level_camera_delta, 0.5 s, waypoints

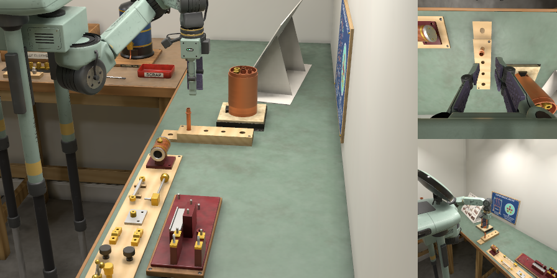R -49 625 1656, 1 100 1, 14 -1 99, 32. Camera 783, 0 43 90, 100 1 0

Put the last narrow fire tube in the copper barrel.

R483529487499501501500
